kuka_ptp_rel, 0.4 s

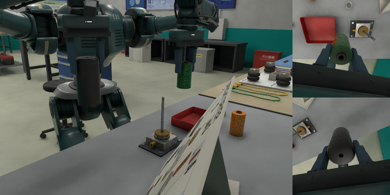R joints 105 44 -86 96 -78 104 -127, 467 -206 267, 0 -1 -100, 1 -100 1, 56. L joints 101 32 -87 95 -80 97 -116, 469 119 230, 1 -1 -100, 0 -100 1, 45. Torso joints 343. Base. Camera 1022 -421 381, -78 55 -31, 57 82 1

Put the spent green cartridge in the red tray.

R: GRIP(46.4)
L: PTP_REL {A1 -5.13, A2 13.18, A3 -1.70, A4 9.16, A5 -4.73, A6 -3.69, A7 -4.73}
L: GRIP(39.5)
